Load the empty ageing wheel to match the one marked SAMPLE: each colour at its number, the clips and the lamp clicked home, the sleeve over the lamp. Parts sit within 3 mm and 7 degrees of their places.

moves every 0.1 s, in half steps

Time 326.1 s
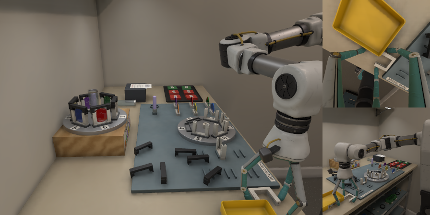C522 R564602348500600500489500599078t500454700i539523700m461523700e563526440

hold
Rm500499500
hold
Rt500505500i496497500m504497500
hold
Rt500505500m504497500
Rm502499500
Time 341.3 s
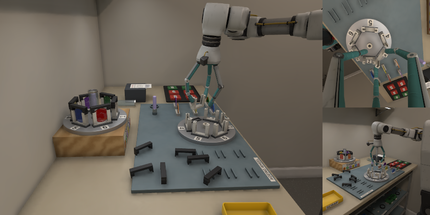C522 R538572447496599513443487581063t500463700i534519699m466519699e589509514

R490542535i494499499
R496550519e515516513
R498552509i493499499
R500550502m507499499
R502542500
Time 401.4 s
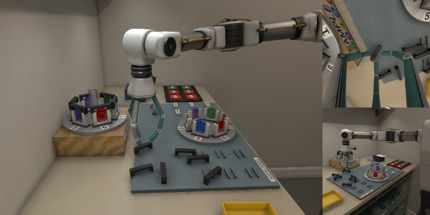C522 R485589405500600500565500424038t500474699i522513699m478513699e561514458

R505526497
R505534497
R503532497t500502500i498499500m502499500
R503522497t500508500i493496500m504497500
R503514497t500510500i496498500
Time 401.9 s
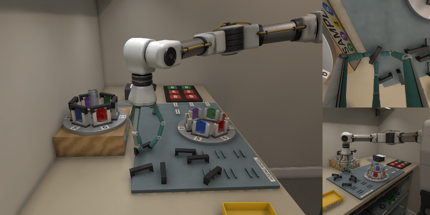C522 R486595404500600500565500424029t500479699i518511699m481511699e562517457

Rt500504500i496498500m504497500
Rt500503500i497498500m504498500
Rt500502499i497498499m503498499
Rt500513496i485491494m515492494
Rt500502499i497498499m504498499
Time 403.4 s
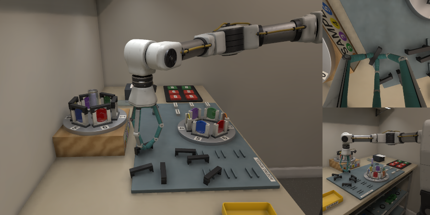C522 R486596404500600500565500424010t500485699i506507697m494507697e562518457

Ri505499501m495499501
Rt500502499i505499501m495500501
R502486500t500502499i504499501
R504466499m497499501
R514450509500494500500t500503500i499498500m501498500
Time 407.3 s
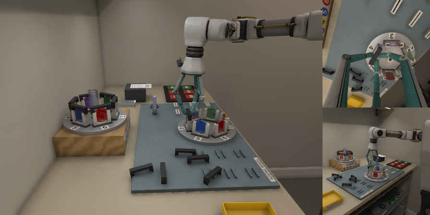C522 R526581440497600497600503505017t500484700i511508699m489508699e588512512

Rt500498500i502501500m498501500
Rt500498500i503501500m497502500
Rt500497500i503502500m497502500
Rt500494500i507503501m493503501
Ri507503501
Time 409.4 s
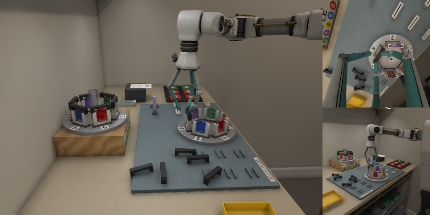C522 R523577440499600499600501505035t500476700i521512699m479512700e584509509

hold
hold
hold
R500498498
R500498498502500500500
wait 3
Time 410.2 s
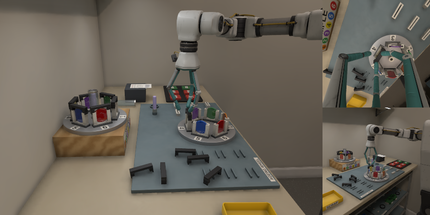C522 R522577440500600500600500505035t500476700i521512699m479512700e584509508

R502504498
R502510498
R502516498
R502520498
R502522498
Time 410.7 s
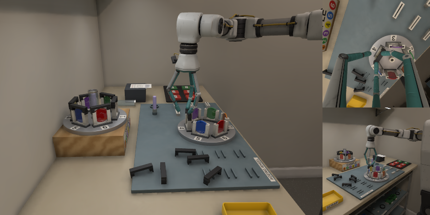C522 R522578440499600500600501505035t500476700i521512699m479512699e584510508

R504528499
R502528500m499500501
hold
hold
R504520499i500501502
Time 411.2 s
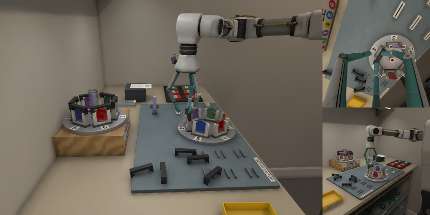C522 R522579440500600500600500505035t500476700i522512698m480512698e584511508

R504502499
R504482499i499501503m498500503
R504480499
hold
R506488499i500499499m500500499
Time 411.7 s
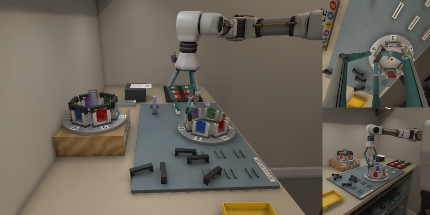C522 R522577440500600500600500505036t500476700i521513701m478512701e584510508

Rm501500499
Rm501500499
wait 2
R510498500
R518498500e509494510
R525498501
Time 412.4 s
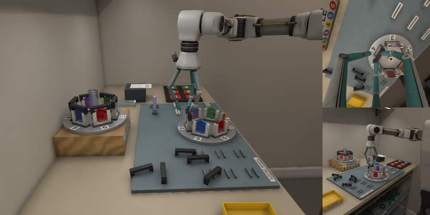C522 R523577440500600500600500505035t500476700i521512700m479512700e584510509

R524498499
R518508498
R510516500
R506524499
R503522497
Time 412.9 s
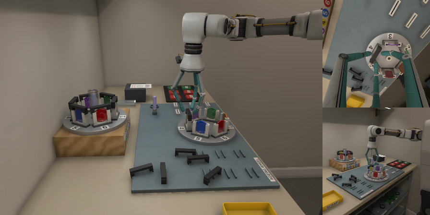C522 R526579440500600500600500505035t500476700i521512700m479512700e586510510

R503516497
Rt500503500i497498500m503498500
Rt500506500i495497500m505497500
Rm505497500
Rt500506500i495497500m505497500
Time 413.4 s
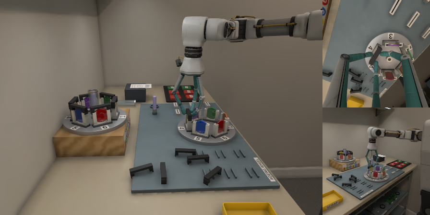C522 R526581440500600500600500505025t500481700i517510700m483510700e586511510

Rt500509497i489494496m511494496
Rt500502500i498499500m502499500
Rt500504499i496497499m504497499
R502498498t500508498i494494498m506495498
Rt500510496i491493496m509493496
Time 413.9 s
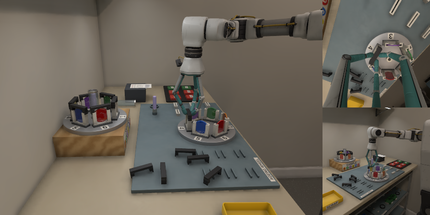C522 R526581440500600500600500505015t500484699i511508699m489508699e586511510

Rt500506498i495495498m505495498
Rt500504499i499496499m501496499
R502494500t500503499i501497499m500497499
R502492500i501497500m499497500
hold
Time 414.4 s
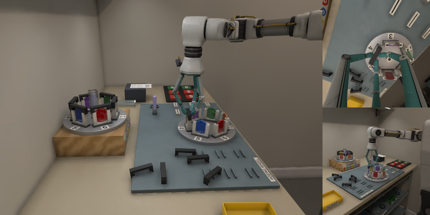C522 R526581440500600500600500505016t500484699i512507699m488507699e586511510

Rt500506498i494496498m505496498
Rt500509497i491494496m509494496
R502496498i492495497m509495497
hold
Rt500509498i494494498m506494498
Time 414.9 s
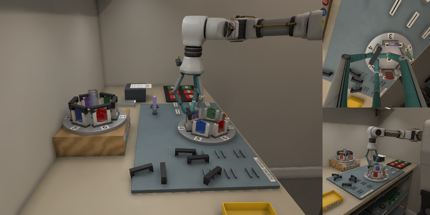C522 R526581440500600500600500505012t500485699i509507698m492507698e586511510

hold
Rt500507498i497494498m503494498
R503500497498502502500t500505499i499495499m501495499
R505502497t500504499i499498499m500498499
R506502499497502505500t500503499i500499500m499499500
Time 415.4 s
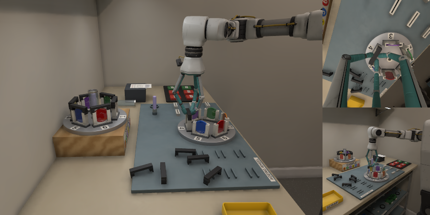C522 R526581440499600500600501504014t500484699i510507698m490507698e586511511

R506502499t500503499i501499500m499499500
Rt500500499i503500500m497500500
R503500497t500496500i508502501m493502501
Rt500492500i510504501m490504501
Ri509504501m491504501
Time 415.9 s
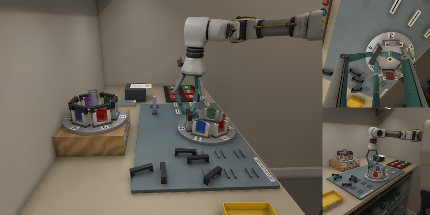C522 R527582440497600499600503504029t500478699i518510699m482510699e587512512

hold
hold
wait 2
R502476498
R502452498
R501428494
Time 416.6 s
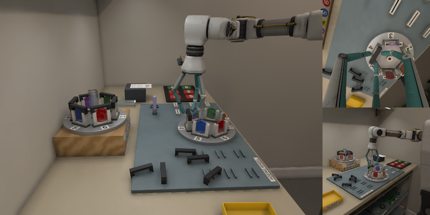C522 R527579440497600499600503504036t500476699i521512700m479512699e587511512

R496422484500504500500t500499500i501500500
R481438461500520500500
R463462435500538500500e452482443
R449494411502554498500e436494416
R439514395502562500500e433502402
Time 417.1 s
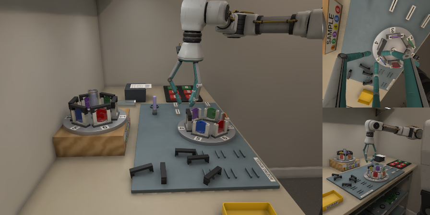C522 R521569432497600499599502487037t500475699i522512700m479512699e580506504

R436528387500564500500
R433532384500566500500
R433534384500566500500
R431534384500566500500
R433534384500566500500
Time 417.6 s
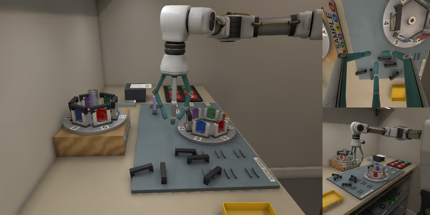C522 R507575410499600500583501444037t500475699i522512700m479512699e567509480

R433532384500566502500
R433532384498566502500e471510355
R433534384498566502500
R434532390498564502500
R440534397498560502500
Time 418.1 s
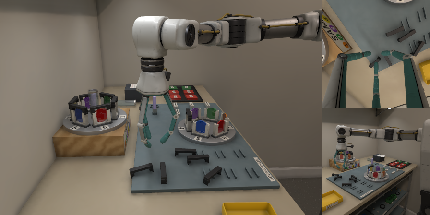C522 R492582387500600500550500413037t500475699i522512700m479512699e560511449

R456538422498546502500
R474538450500528502500
R488528476500514502500
hold
hold
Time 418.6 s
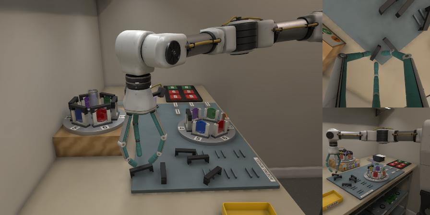C522 R486589377500600500530500405037t500475699i522512700m479512699e562513430

hold
hold
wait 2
R504498499
R506498499
hold
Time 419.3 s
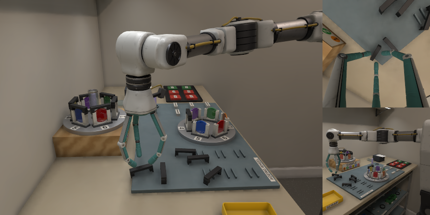C522 R486589377500600500530500405037t500475699i522512700m479512699e562514430

hold
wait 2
R504496499
Re496504501
R504494499e491508506
Re488516511
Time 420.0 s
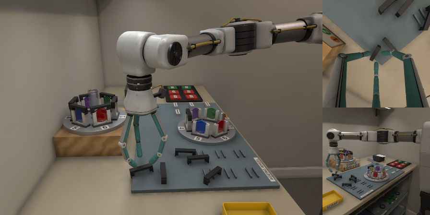C522 R486590377500600500530500405037t500475699i522512700m479512699e561514432

Re485522514
Re483526514
Re483530516
Re481530515
R502496500e481532515
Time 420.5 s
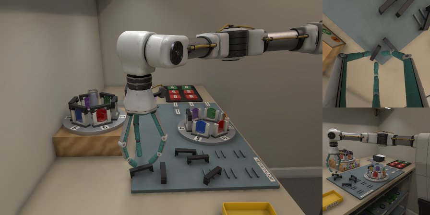C522 R486589377499600500530500405037t500475699i522512700m479512699e558519436

Re482530512
R502498500e484528510
Re487524505
R504500499
hold
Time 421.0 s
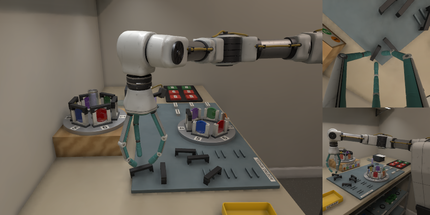C522 R486589377500600500530500405037t500475699i522512700m479512699e554524439

hold
hold
hold
R502498498500500498500
R499488496500500490500
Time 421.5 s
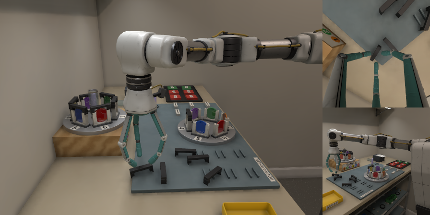C522 R486589377500600500530500405037t500475699i522512700m479512699e554525439

R497482495500498482500
R497496495501498479500
R497514495502498481500
R502520498501498487500
Re508504453
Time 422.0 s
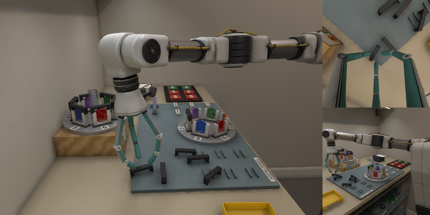C522 R485590376513599500531496405037t500475699i522512700m479512699e556522424

hold
hold
hold
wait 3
R506498501
R508498500
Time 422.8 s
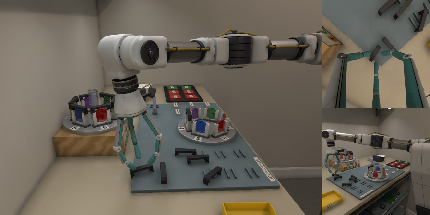C522 R485590376513599500531496405037t500475699i522512700m479512699e556523423

hold
hold
hold
hold
R506512501500500502500
R506524501501502504500
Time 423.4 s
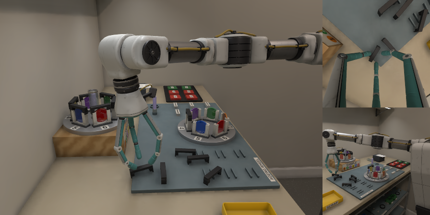C522 R486590376513599500531496405037t500475699i522512700m479512699e556523424

R506532501
R504530501t500502500i497499500m502499500
R504520499500500502500t500508500i495498500m504498500
R504512499t500509500
Rt500504500i496497500m504498500
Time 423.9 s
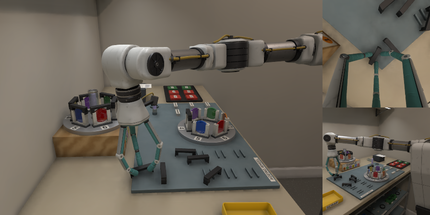C522 R486596376511599501531497405027t500482699i518511700m482511699e556527427

Rt500503500i496497500m504498500
Rt500503499i495497498m504497498
Rt500514496i484491494m516491494
Rt500522492i474485488m525485488
Rt500522491i477485489m524485489
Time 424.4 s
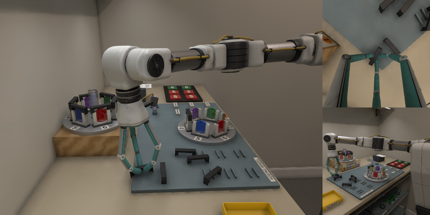C522 R486597377511599501531497405009t500485699i505507696m494507696e556527427

Rt500520493i485487493m515487493
Rt500514496i492491497m509491497
Rt500512497i495492498m505493498
R503496497t500510497i498494499m502494499
Rt500508498i501496500m499496500
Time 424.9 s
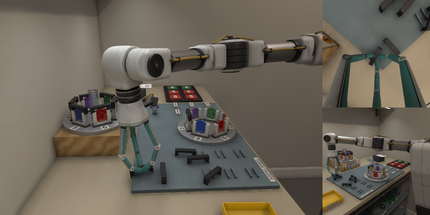C522 R486597377511599500531497405008t500485699i505507697m495507696e556527427

Rt500506498i502497500m498498500
Rt500504499i504498501m496498501
Rt500504499i505499501m495499501
Rt500503499i505499501
Rt500502499i506499501m494499501
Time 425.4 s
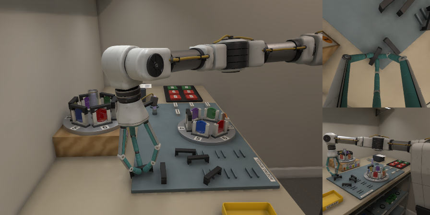C522 R486597376511599500531497405013t500485699i509508698m491508698e556527427

Rt500502500i504499501m496499501
R504486499t500503499i500498500m500498500
R504464499t500507498i493496498m506496498
R512442506500502500500t500508498i492495497m508496497
R522430517500508502500t500506499i494496498m506497498
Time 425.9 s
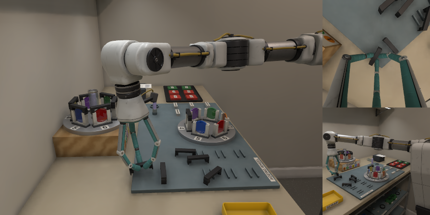C522 R486592376511599501531497405012t500485699i508508698m492508697e556525427

R539432536500516502500t500505499i500497500m501498500e488480599
R559446561499526504500t500504499i503497501m497498501
R579460578499536504500t500503499i504498501m496498501
R592470590501542504500t500502499i504498500m495498501
R600472596501544504500i504499500m496499501e521500665
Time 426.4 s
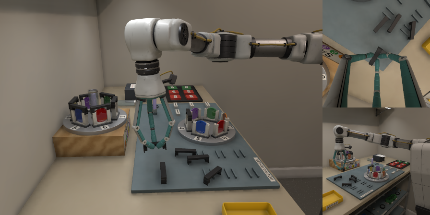C522 R495583386508600499516498401013t500485700i509508698m492508698e554524455

R602472598501546504500e532478659
R604474597503546503500t500501500i502500501e540472649
R604474597502548502500t500502499i498498499m502499499
R604476597502548502500t500503500i497498499m503498499
R602474598502548502500t500502500i499499500m501499500
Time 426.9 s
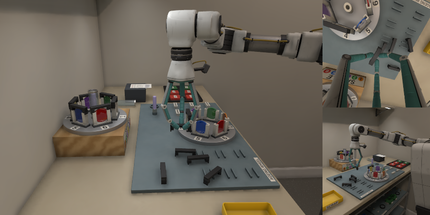C522 R517577407502600498481499402016t500484699i511509698m490509698e563520485

R599476592503546503500t500503499i497498499m503498499
R589482584505542503500t500504499i500497500m499498500
R571494568504534501500t500503499i501498500m498498500
R549512544504522499500
R528522524t500502499i501499500m498499500
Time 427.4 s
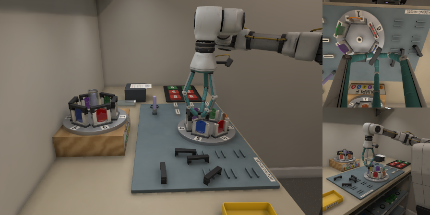C522 R533575422500600500457499410016t500485700i511509699m489509699e574519504

R514520509i502499500
Rm498500500
Ri500499500m500499500
Rt500505499i497497499m503497499
Rt500506498i494496498m506496498
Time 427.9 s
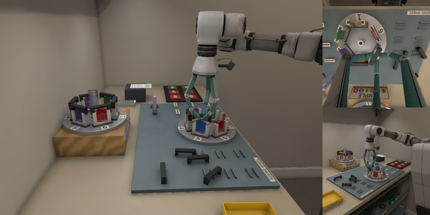C522 R535578425500600500454501411016t500485699i511509699m489509698e575521505

Ri495496498m505496498
Rt500504499i498497499m502498499
R502498498i500498500m500498500
R499498496t500503500m499499500
Rt500502500i501499500
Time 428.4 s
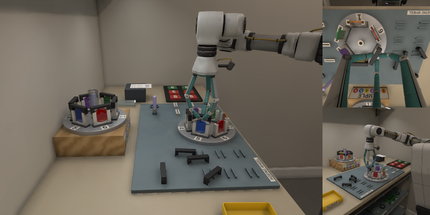C522 R535578425500600500454501411015t500485699i510509699m489509698e575521505

Rm499499500
Rt500501499i501499500m499499500
Ri501499500
Rm498499500
Rt500503500i500498500m501498500
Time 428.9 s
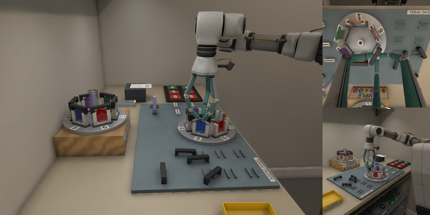C522 R535578424500600500454501411017t500484699i511509699m489509699e575521505

R502500500502502500500t500506499i496496499m505496499
R502504500506502499500t500507498i495496498m506496498
R502510498t500505498i498496499m502496499e497496495
R502512498t500504499i500497500m499497500e497498495
R502512498502500500500t500503499i501498500m498497500
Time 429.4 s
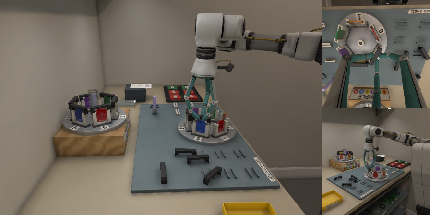C522 R535579425501600503453503412015t500485699i510508699m490508699e574520504

R502512498t500503499i502498500m498498500
R502508498t500502499i502499500m498499500
hold
hold
Rt500504500i500498500m500498500
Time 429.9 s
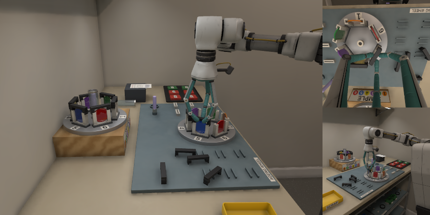C522 R535581425501600503453503412016t500485700i511509699m488509699e574521504

Rt500505499i498497499m502497499
hold
Rt500503499i499498499m501498499
Rt500500499i501500500m499500500
Rt500499500i501501500m499501500
Rt500498500i502501500m498501500
Rt500498500i503501500m497501500
Rt500497500i503501500m497501500
Rt500493500i507503501m493503501
Ri507503501
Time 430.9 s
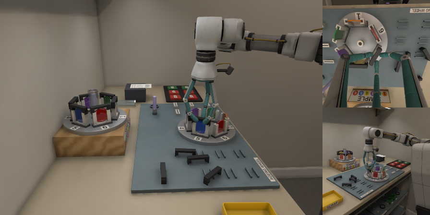C522 R535581425501600503453504412025t500480699i515511699m485511698e574521504

Ri506502501m495502501
hold
R502496498m498500500
R502488498
R502480498
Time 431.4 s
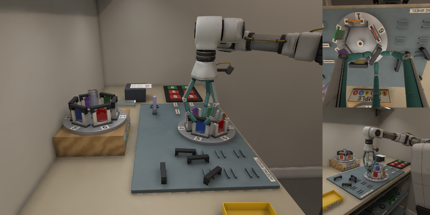C522 R535581425501600503453503412035t500476699i521513700m479512699e574521504

R502474498
R504474501
R505478505498500500500
R509484512496500501500
R513492520495500503500
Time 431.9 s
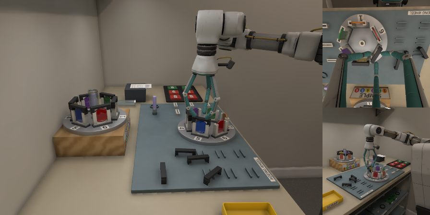C522 R535577425501600502453503412035t500476699i521513700m479512699e575519504

R513496522495500503500
hold
hold
hold
hold
R502502500
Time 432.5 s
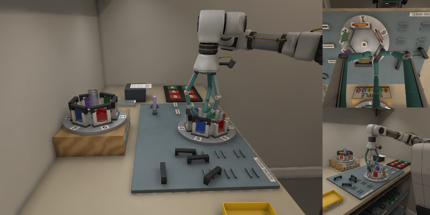C522 R536577428500600500453500412035t500476699i521513700m479512699e578520508

R502508500
R502516498
R502520498
R502522498
R504528499
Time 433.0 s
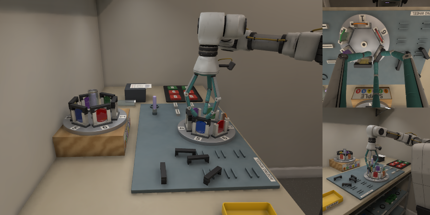C522 R536578428499600500453499412035t500476699i521511698m479511699e578521509

Ri501501501m500501501
hold
R502524500i501502502m500502502
R502520500i501503503m500502503
R502500502m500503503
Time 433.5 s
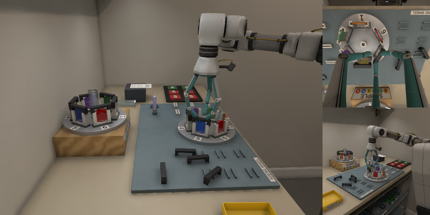C522 R536579428498600499453498412034t500476699i521511698m479511698e578522509

R504480501i501503504
R504480499i501503503
hold
R505490497i500500499m500499499
Ri499499498
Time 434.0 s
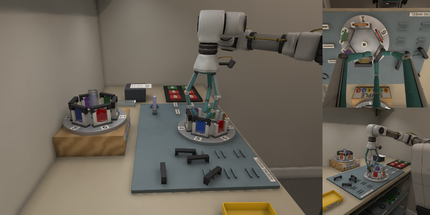C522 R536577428500600500453500412037t500476699i522514701m479513701e578520508

Ri499498498
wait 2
R498498490
R494498483
R491498477
R491500477
